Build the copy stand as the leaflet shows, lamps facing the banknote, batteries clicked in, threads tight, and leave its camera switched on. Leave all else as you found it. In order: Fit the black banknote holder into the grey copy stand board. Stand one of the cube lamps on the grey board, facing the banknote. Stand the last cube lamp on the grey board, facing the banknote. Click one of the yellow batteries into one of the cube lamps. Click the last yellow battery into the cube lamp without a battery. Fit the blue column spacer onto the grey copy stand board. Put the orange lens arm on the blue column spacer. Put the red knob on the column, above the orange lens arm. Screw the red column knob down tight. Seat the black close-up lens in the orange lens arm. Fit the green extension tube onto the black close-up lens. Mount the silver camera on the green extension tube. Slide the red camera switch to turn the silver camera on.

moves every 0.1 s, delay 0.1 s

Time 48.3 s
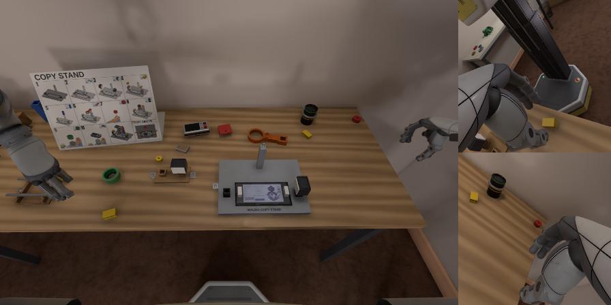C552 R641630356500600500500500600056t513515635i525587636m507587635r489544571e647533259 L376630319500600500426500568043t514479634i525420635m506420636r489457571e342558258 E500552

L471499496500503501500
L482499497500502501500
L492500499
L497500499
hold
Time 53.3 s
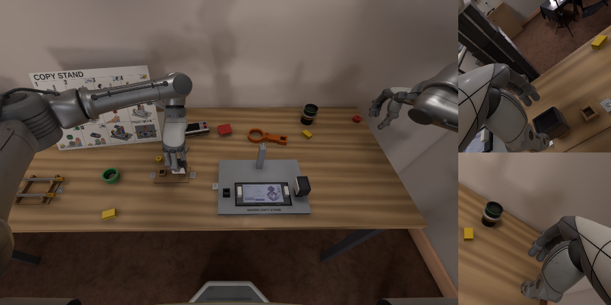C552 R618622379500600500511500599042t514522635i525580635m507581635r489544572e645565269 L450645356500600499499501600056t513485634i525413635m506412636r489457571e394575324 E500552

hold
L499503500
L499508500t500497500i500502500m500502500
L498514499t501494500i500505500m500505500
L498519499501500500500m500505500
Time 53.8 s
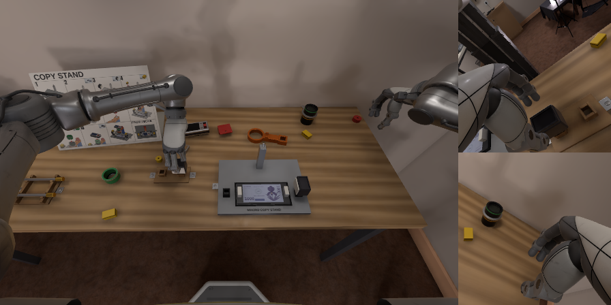C552 R618622379500600500511500599042t514522635i525580635m507581635r489544572e645565269 L450648356500600499499501600051t513482634i525415635m506414636r489457571e394577324 E500552

L499518499t501496500i500505500m500505500
L500513499t501497500i500505500m500505500
L499506499t501497500i500505500m500505500
L499502498t501497500i500505500m500505500
Lt501497500i500505500m500505500
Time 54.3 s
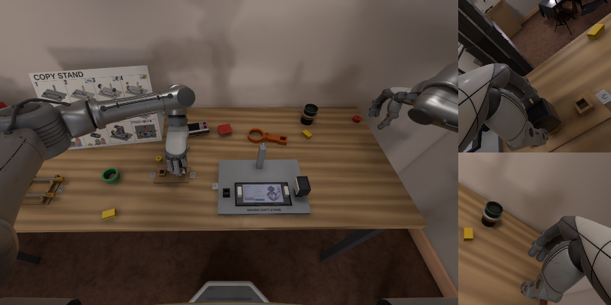C552 R618622379500600500511500599042t514522635i525580635m507581635r489544572e645565269 L450655356500600500499500600038t514477634i525423635m506422636r489457571e396580323 E500552

L499499499t500501500i500499500m500506500
Lt500493499i500502500m500503499
Lt501484497i499506499m500506498r500499497
Lt502477494i499510497m500509496r500500497
Lt501480495r500500497
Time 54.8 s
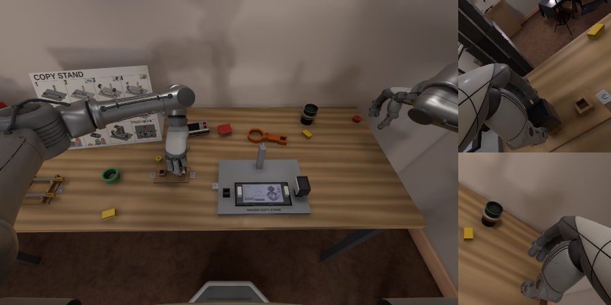C552 R618622379500600500511500599042t514522635i525580635m507581635r489544572e645565269 L450655356500600500499500600034t514475634i525424635m507424636r489456568e396580323 E500552

Lt502479495i499512498m500512496r500500497
Lt501479495i499512498r500500497
Lt501479495r500499497
Lt502479494r500499497
R498500500500501500500 L499497499t502478494r500499497
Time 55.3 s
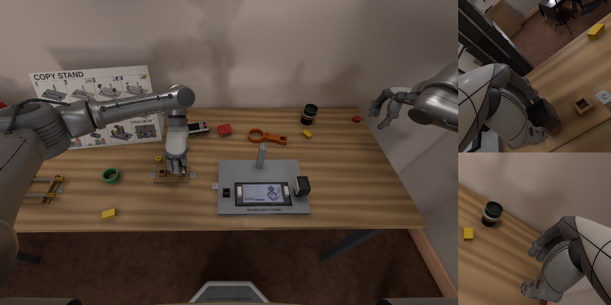C552 R618622379500600500511500599042t514522635i525580635m507581635r489544572e645565269 L450655356500600500499500600034t514475634i526425636m507425635r489456564e396580323 E500552

R495503502500503500500 L499493499t502478494r500499497
R489508506500507500500 L500487499t502479494
R484512510500510499500 L500480498500499499500t502479494r500499498
R478518514500513499500 L502476497500496499500t502479494r500499499e495485502
R474522517501516500500 L505476496500493500500t502479495e497488502
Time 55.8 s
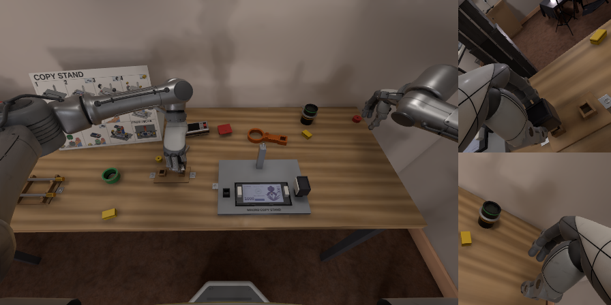C552 R612628384500600499525501597042t514522635i525580635m507581635r489544572e641574277 L451647356500600500497500600034t514475634i526425636m507425635r489454560e393576324 E500552

R471525519501518500500 L509480495500489500500t502479495r500499500e497491501
R471526519500519499500 L513485492499485500500t502479495
R470525519500519499500 L515488491499483500500t502478494
R470525519500518499500 L515490491500482500500t502478494i498510497
R471525519501518499500 L516491490500481499500t502478494
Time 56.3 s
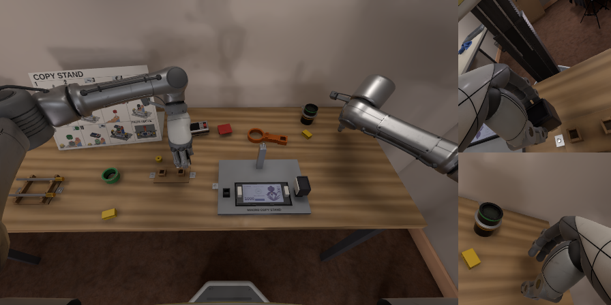C552 R597642395500600499556501583042t514522635i525580635m507581635r489544572e625592293 L458639352499600500470500595034t514475634i526425635m507425635r489453560e390572322 E500552

R471525519501519499500 L517493490500481499500t502478494
R472525519500518499500e455518532 L517496490500481499500t502478495
R473526518500517499500e454514530 L517498490500481499500t502478495
R477523515501514500500 L517500489500481500500t502478495
R482521511501511500500 L517501489500481500500t502478494
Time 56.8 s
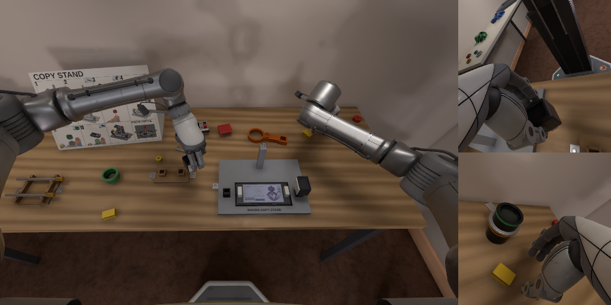C552 R583656405500600500579500561042t514522635i525580635m507581635r489544572e603602308 L468637347499600500438500579034t514475634i525425635m507425635r489453560e386573319 E500552

R490517506500507499500 L518502489500481499500t502478494
R495510502 L518503489500481499500t502478494
R498505500501501500500 L518503489500481500500t502478494
L518502489501481500500t502478494
L519502490501481499500t502478494e496504496
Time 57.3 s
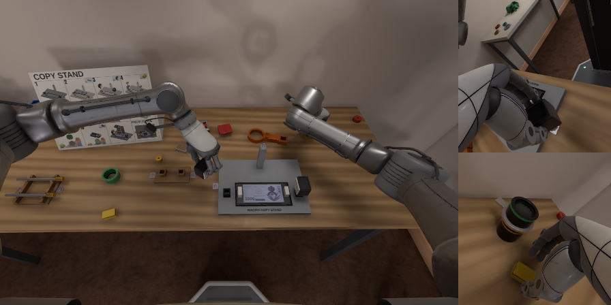C552 R580661407500600500583500555042t514522635i525580635m507581635r489544572e596604311 L478639342499600500415499552034t514475634i525425635m507425635r489453560e383576317 E500552

R500499499500500500500 L518503490500482499500t502478494
L518503490500482499500t502478494
L518503489501481500500t502478494
L518504489501481500500t502478494
R500498498 L517504490501482500500t502478494
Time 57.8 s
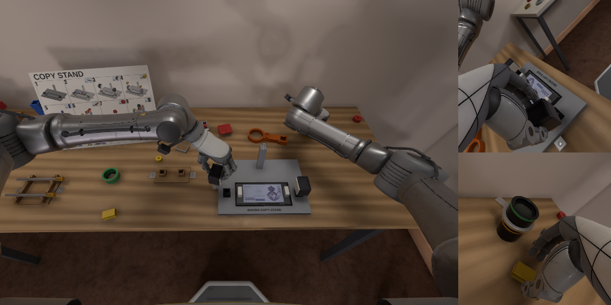C552 R580661407500600500584500555042t514522635i525580635m507581635r489544572e596604311 L488641337499600500402499519034t514475634i525425635m507425635r489453560e383581315 E500552

L515505491501485499500t502478494
L512506492501488499500t502478494
L508507495500492500500t502478494
L504506497500496500500t502478494
L501504498t502478494m499511496
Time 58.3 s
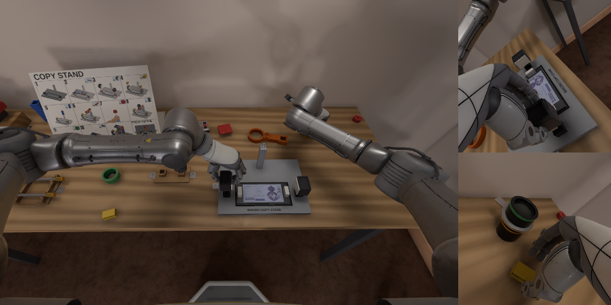C552 R580661407500600500583500555042t514522635i525580635m507581635r489544572e596604311 L493644335500600500400500500034t514475634i525425635m507425635r489453560e385589313 E500552

Lt502478494
Lt502478495i500510498
L500499499t502478495
Lt502478494
L500499499500499500500t502478494
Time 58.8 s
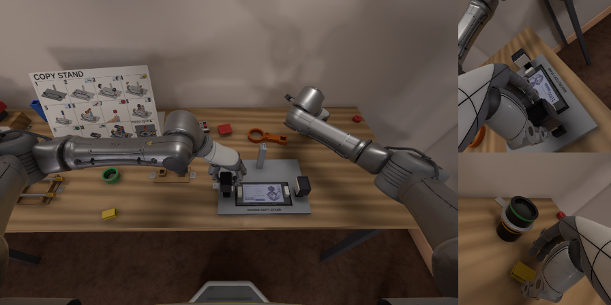C552 R580661407500600500583500555042t514522635i525580635m507581635r489544572e596604311 L494645334500600500400500500034t514475634i526425635m507425635r489453560e385589313 E500552

Lt502478494
Lt502478494
Lt502478494
Lt502478494
Lt502478494
Lt502478494
Lt502478494
L501501499500500501500t502478494
L501502499t502478494
L501503499t502478494
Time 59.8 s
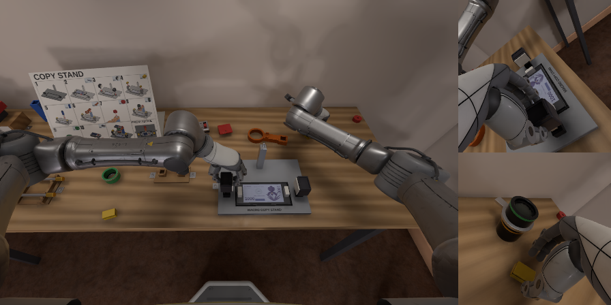C552 R580661407500600500583500555042t514522635i525580635m507581635r489544572e596604311 L494645334499600500400499499034t514475634i526425635m507425635r489453560e385590313 E500552

L500504499t502478494
L500505499t502478494
L500505499t502478494
L500504499t502478494
L499504499t502478494
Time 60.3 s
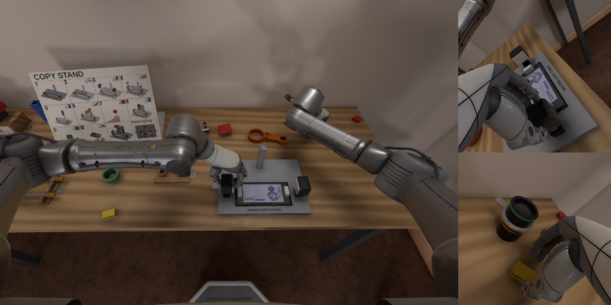C552 R580661407500600500583500555042t514522635i525580635m507581635r489544572e596604311 L494648334499600500400499499034t514475634i526425635m507425635r489453560e386592312 E500552

L499505499t502478494
L500505499t502478494
L500504499t502478494
L500504499t502478494i498511497
L500504499t502478494
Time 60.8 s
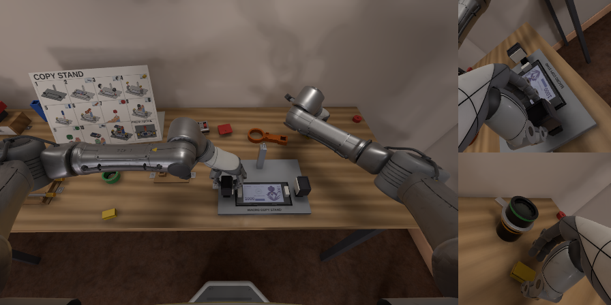C552 R580661407500600500583500555042t514522635i525580635m507581635r489544572e596604311 L494651334499600500400499499034t514475634i526425635m507425635r489453560e386593312 E500552

L500504499t502478494
L500504499t502478494
L500503498t502478494
L499503498t502478495i499510498
R500499499 Lt502478495
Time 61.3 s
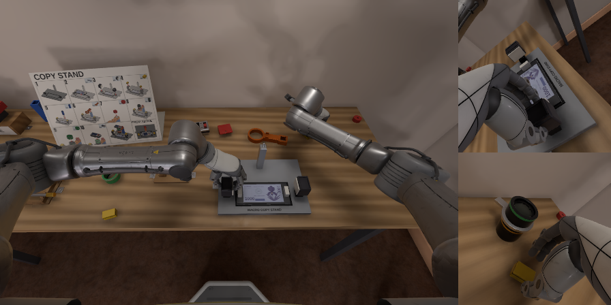C552 R580661407500600500584500555042t514522635i525580635m507581635r489544572e596604311 L494653335499600500400499499034t514475634i526425635m506425635r489453560e386594311 E500552

L499502499499500501500t502478494
Lt502478495
Lt502478495
R500499499 Lt501483496i499508498m500508498
R500501499 L499501499t500494499i500503499m500503499
R500504499t501503500i500499500m500499500 L499500499t500501500i500499500m500499500
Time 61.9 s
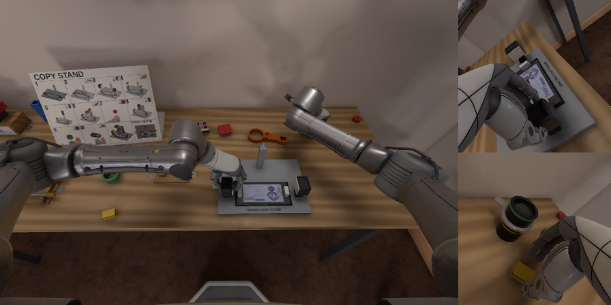C552 R581661407500600500583500555042t514522635i525580635m507581635r489544572e596604311 L494652335498600499400498499034t514475634i526425635m507425635r489453560e387594312 E500552

R499508500500499500500t501506500i500495500m500495500 L499500499500499500500
R499511500t501506500 L500499499i500499500m500499500
R500511499t501506500i500495500m500495500 L500496498t500501500i500499500
R500508498t501505500i500495500m500495500 L500491498t500503500i500497500m500497500
Rt501505500i500495500m500495500 L499485499t499506500i500494500m500493500r500501503
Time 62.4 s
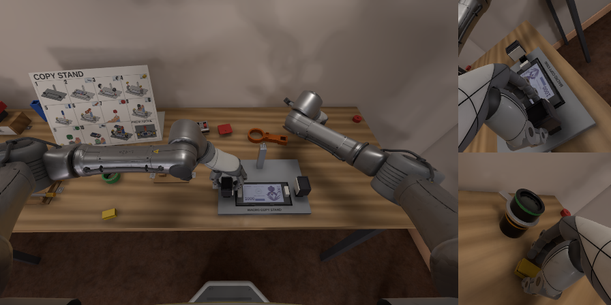C552 R581667407500600500583500556029t515529635i525574635m507575635r489544572e594606310 L494652334498600499400498498039t514478634i526423635m507423635r489453560e386593312 E500552

Rt501504500i500495500m500495500 L500481499t499507500i500492500m500492500r500503506
Rt501505500i500495500m500495500 L500483499t499505500m500494500r500503507
Rt500500499i501500500m500495500 L500488499t500502500r500502507
Rt501511497i500496499m500496499r500500499
Rt502522493i499491497m500492496r500500497 Lr500500503
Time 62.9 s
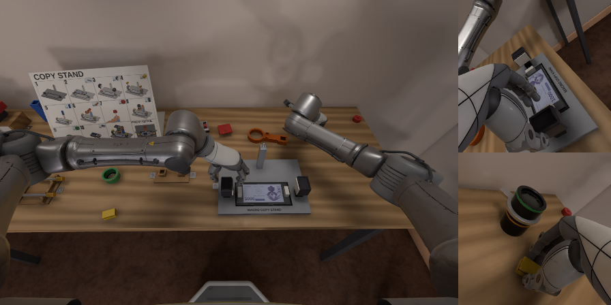C552 R581667407500600500583500556022t515531635i526570636m507569636r489544572e594606310 L494644334498600499400498498054t513485634i526414635m507414636r489457569e386589313 E500552

Rt503530489i498486495m499489494 L499499499
Rt503528489m499488494r500500497
Rt503528489i497485495m499487494r500500497
Rt503528489r500500497
Rt503528489r500500497
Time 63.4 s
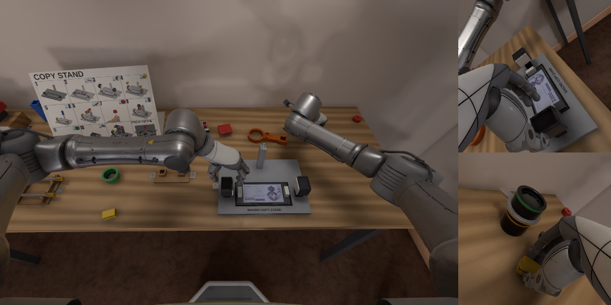C552 R581667407500600500583500556018t516535634i525569635m507569635r489544567e594606310 L494644334498600499400498498054t513485634i526414635m507414636r489457571e385589313 E500552

Rt503528489r500501497
Rt503528489r500501497
Rt503528489r500501497 L501499498
Rt503528489r500501497
Rt503527489
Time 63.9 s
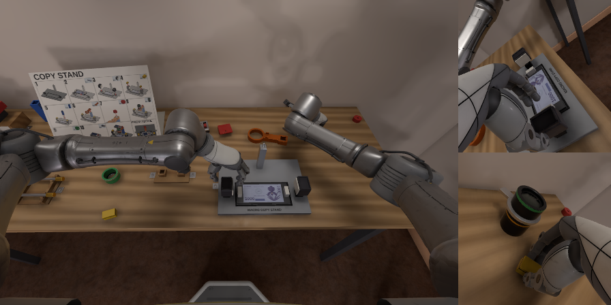C552 R581667407500600500583500556018t516535634i525569635m507569635r489545562e594606310 L494644334498600499400498498054t513485634i526414635m507414636r489457571e386589313 E500552

Rt502527489r500501499
Rt502527489r500501499
R499497499t502527489 L497498499500501500500
R499494499500499500500t502527490 L493496498500503500500
R499489497500497500500t502527490 L485493496500506500500t501496500i500503500m500504500
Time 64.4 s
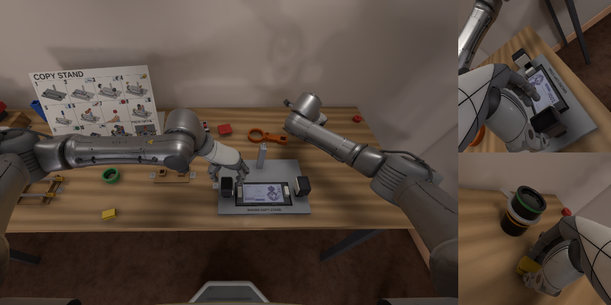C552 R580667407500600500583500556018t516535634i525569635m507569635r489546560e595606310 L493643334498600499400498500054t513485634i526414635m507414636r489457571e385588313 E500552

R498484494500494500500t502527490 L475490495500510500500t501495500i500505500m500505500
R497482490500490500500t502527490e518492494 L466490493500513499500t501495500m500505500
R496481487500486501500t502527489 L458492492500516499500t500496500
R496481485500483501500t502528489 L453497491500518500500t501487498i499506499m500506498r500500498
R495482484500482500500t502527489 L450503490500519500500t500501500i499500500m500501500r500500501
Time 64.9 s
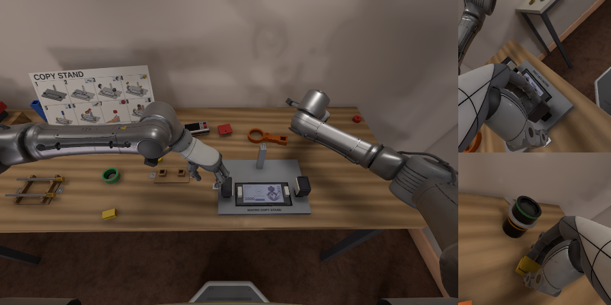C552 R579658402500600500569500572018t516535634i525569635m507569635r489546560e606603305 L474640331499600501403499525039t514476634i526420635m507421635r489457570e371576307 E500552

R494484484500481500500t502527490 L450507490499518500500t500503500i500499500m500499500r500500501
R494484485500481500500t502527490 L449508491499518500500
R495483485500481501500t502527490 L450508491499519501500
R495483484499481501500t502527489 L450509490499519501500
R495483484499481501500t502527489e521483490 L450509490500518501500
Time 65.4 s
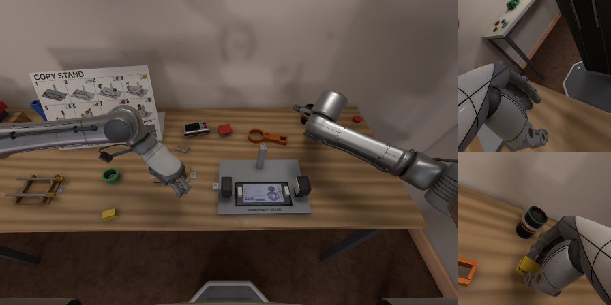C552 R576649394500600500540500592018t516535634i525569635m507569635r489546560e619598297 L447644326500600500418500557043t514479634i526419635m507420635r489457571e360569296 E500552

R495484484500481500500t502527489 L449509491500518500500e488491485
R495484484500481500500t501527490 L449509491499519500500e491492488
R495484483499481501500t501527490 L450509491499519501500e492493489
R495486483499481501500t501527490 L450510490500518501500e493494489
R495488482500481501500t501527490 L450512490500518501500
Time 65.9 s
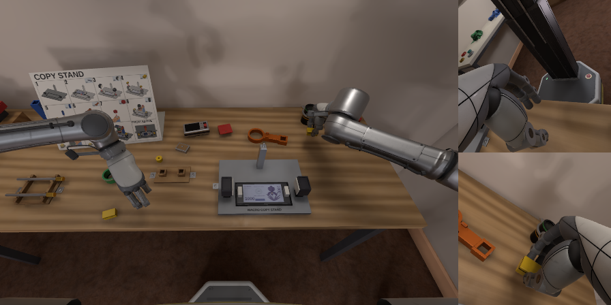C552 R573641386501600500505500600018t516535634i525569635m507569635r489546560e629588291 L421649322501600501441500581043t514479634i526419635m507420635r489457571e353564287 E500552

R494491480500481501500t501527489 L452514491499518501500
R493492479500481501500t501527489 L456517492499517501500
R493493479499481500500t501527490 L463518493500515501500
R494494479499482500500t501527490 L472518494500511501500
R494494479500482501500t501527490 L482515496500507501500
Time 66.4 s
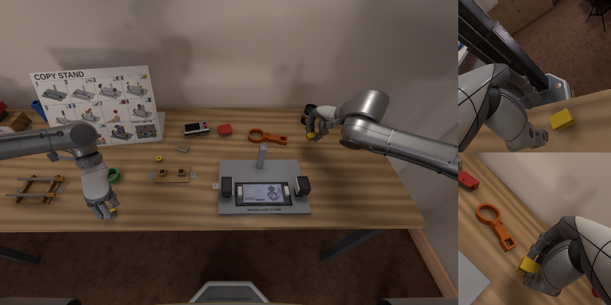C552 R569638375501600500470500595018t516535634i525569635m507569635r489546560e636580285 L400658318501600500466501594043t514479634i526419635m507420635r489457571e351565282 E500552

R494494479500481501500t501527490 L492511498
R494494479499481501500t501527490 L498506499
R493494479499481500500t501527489 L500502499500501501500
R493493479499481500500t501527489
R493493479499481501500t501527490
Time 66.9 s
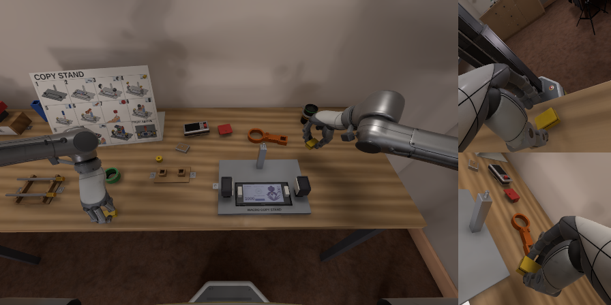C552 R566635364501600500439500579018t516535634i525569635m507569635r489546560e641570280 L397662318501600500469501595043t514479634i526419635m507420635r489457571e351567283 E500552

R493495479500481501500t501527490
R493497479500481500500t501527490
R494499479499481500500t500527490
R493502479499481501500t500527490
R493504479499481500500t500527490
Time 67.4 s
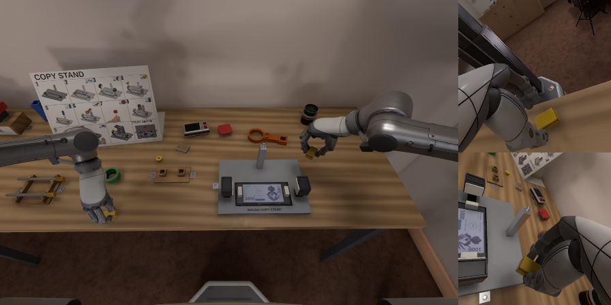C552 R562634353500600501415500552018t516534634i525569635m507569635r489546560e643563279 L397662318500600500469501595043t514479634i526419635m507420635r489457571e351567283 E500552

R493505479499481500500t500527489
R493505479500481500500t500527489
R493505479500481500500t500527490
R493505479499482500500t500527490
R493506480499482500500t500527490
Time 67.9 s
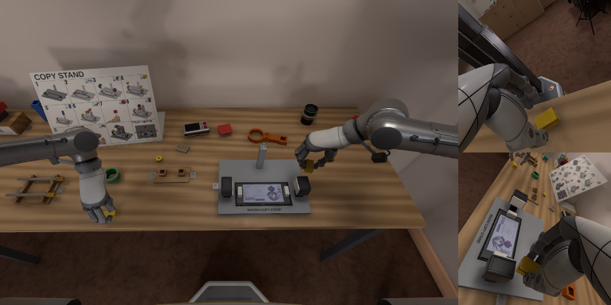C552 R558637342500600500402500520018t516535634i525569635m507569635r489546560e642562280 L397662318500600500469501595043t514479634i526419635m507420635r489457571e351567283 E500552

R494507482499484500500t500527490
R495508486499488500500t500527490
R497508490500492500500t500527490m500488495e497502506
R499507494500495500500t500527489e498503504
R500503497t500527490e498503503
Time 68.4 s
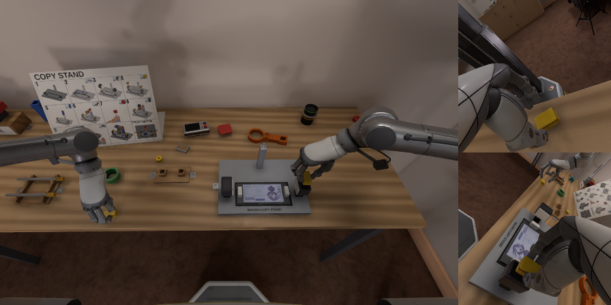C552 R556641336500600500400500499018t516534634i525569635m507569635r489546560e641563282 L397662318500600500469501595043t514479634i526419635m507420635r489457571e351567283 E500552

R500501498t500527490
Rt500527490
Rt500527490
Rt500527490
R500500499t500527490
R501501500499499501500t500527490
R501503500499499502500t500527490
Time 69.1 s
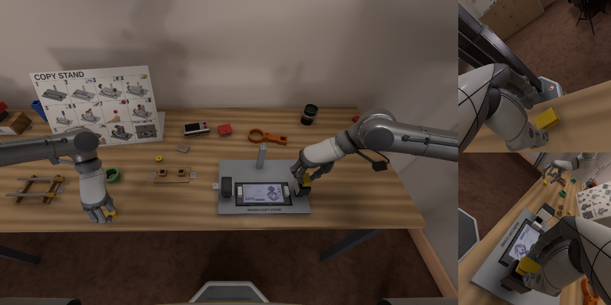C552 R556642336500600499400500498018t516534634i525569635m507569635r489546560e641564282 L397662318500600500469501595043t514479634i526419635m507420635r489457571e351567283 E500552

R501503500t500527490
R501503499499500501500t500527490
R501504499t500527490
R500504499500500500500t500527490
R500503499t499527490
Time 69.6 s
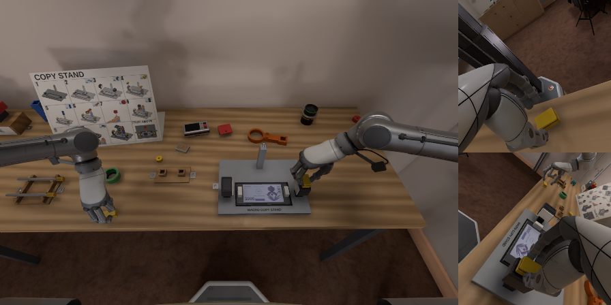C552 R556645336498600498400498498018t516534634i525569635m507569635r489546560e641566282 L397662318500600500469501595043t514479634i526419635m507420635r489457571e351567283 E500552

R500503499t499527490
R500504499t499527490i499486495
R500506499t499527490
R501507499t499527489
R501509499t499527490
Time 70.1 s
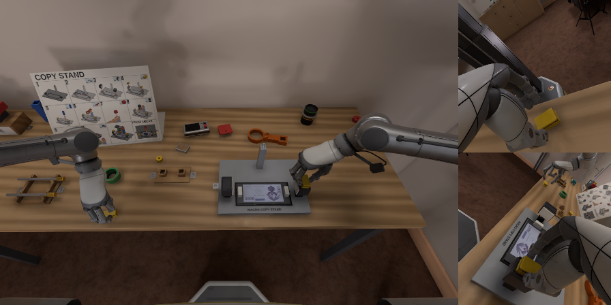C552 R556646336498600498400498498018t516534634i526568635m508569634r489546560e641567283 L397662318500600500469500595043t514479634i526419635m507420635r489457571e352567283 E500552

R501510499t499527490
R501511499t503528489i497487496
R501512499t503528489
R501500500500500500500t503528489
Rt503528490
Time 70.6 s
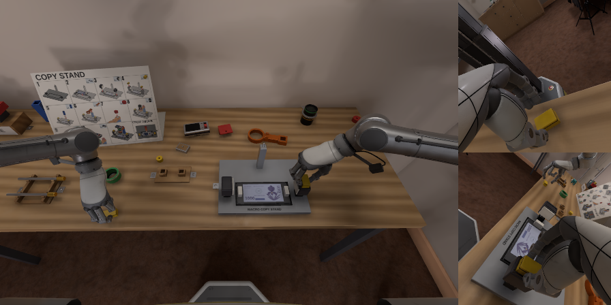C552 R556646337498600499400498498018t516534634i526569635m508569634r489546560e641567283 L397662318500600500469500595043t514479634i526419635m507420635r489457571e352567284 E500552

Rt503528489
Rt503528490i498486496m498487495
R500501498t503528490 L500499498
Rt503528490m499487495
Rt503528489
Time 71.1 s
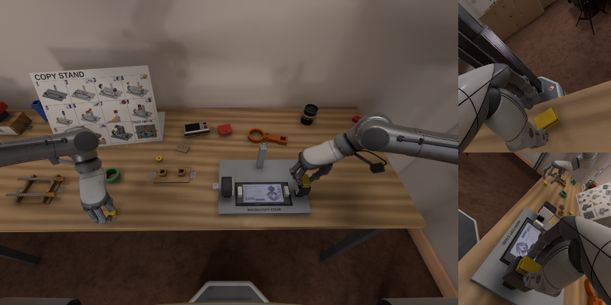C552 R556646336498600499400498498018t516535634i526569635m507569635r489546560e641567282 L397662318500600500469500595043t514479634i526419635m507420635r489457571e351567283 E500552

R500500499t503528489
Rt503528489
Rt503528489i498485495
Rt503528489
R500499499t503528489
Rt503528489
Rt503528489
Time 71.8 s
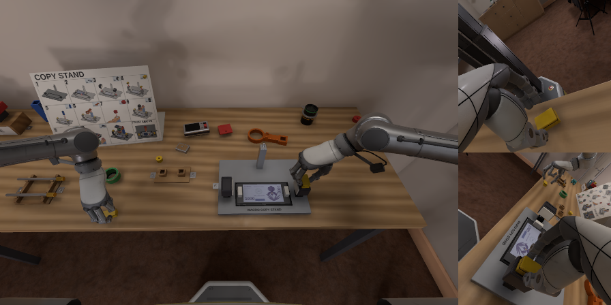C552 R556645336498600499400498498018t516535634i526569635m507569635r489546560e641566282 L397662318500600500469501595043t514479634i526419635m507420635r489457571e351567283 E500552

Rt503528489
Rt502525491i498487496m499488495
R500500499t501512497i499494498m500494498 L500501499
R501501498500499500500t500499500i500501500m501500500 L500503498
R501502498m500501500 L499507497500499500500t501496500i500503500m500504500
Ri500501500 L499512497t501495500i500504500
R500497499t500500499i500501500m499501500 L500512498i500504500m500504500
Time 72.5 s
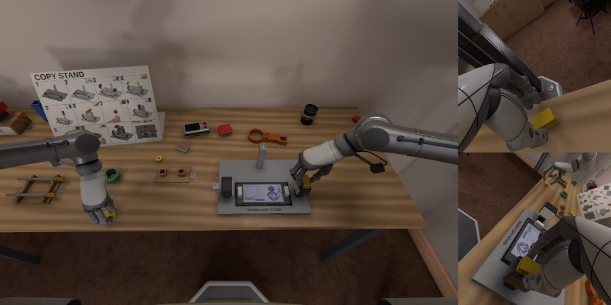C552 R556646336498600499400498497022t516532634i526571635m507571635r489546560e641567282 L397665317500600499468501595037t514476634i526422635m507423635r489457571e352569283 E500552

R500490499t500499500i500502500m500502500 L500510499501500500500t501496500i500504500m500504500
R500486499t499494500i500505500m500506500r500499502 L500505499i500504500m500504500
R500485499t498490500i500508500m500509500r500499505 Lt500497500i500504500m500504500
R500489499t499492500i500506500m500506500r500497507 Lt500497500i500504500m500504500
Rm500502500r500498507 Lt500497500i500504500m500504500
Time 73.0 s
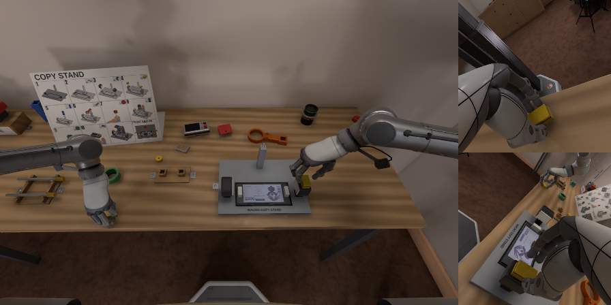C552 R556640336498600499400498497039t514524634i526578636m507579635r489545565e642564282 L397668317500600500468500595027t515471634i526428635m507429635r489457571e352570283 E500552

Rr500499506 L501500500t500497500i500504500m500504500
R500500499 Lt501497500i500504500m500505500
Rr500500502 Lt500499500i500504500m501500500
Lt500498500i500501500m500501500
Lt501487496i499505498m500505497r500500498
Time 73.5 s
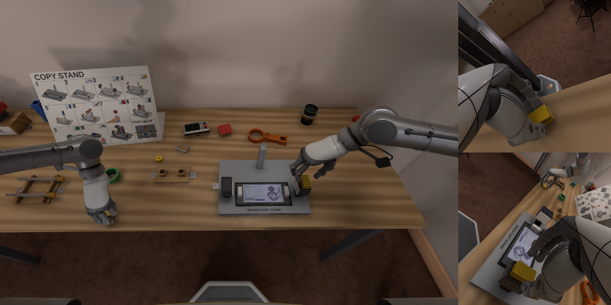C552 R556640336498600499400498497040t514523634i526579636m507579635r489543571e641564282 L397668317500600500468500595022t515470634i526432636m507432635r489457571e352571283 E500552

Lt502476492i498509496m499511495r500500497
Lt503472490i498512496m499513494r500500497
L500499499t502474491r500500497
R501499500500501500500 L501496499t502474491i498513496m499513495r500500497
R503498500500503500500t500499500m500501500 L502491499500499500500t502475491r500500497
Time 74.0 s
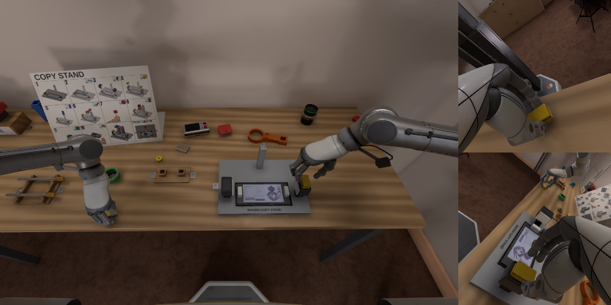C552 R556640336498600498400498498040t514523634i526579636m507579635r489543571e642563282 L397668317500600500468500595018t516467634i526432635m507433635r489456567e352570283 E500552

R505496502500507500500t500497500i500503500m500503500 L506483500500496500500t502474491r500499497
R507495503500511500500 L512476501500493500500t502474490r500499497
R510494505500515500500 L522470503500489500500t502474490r500499497
R512493506501517500500 L530467505500486500500t502474490r500499497
R513492507501518500500 L538471506500483500500t502475490
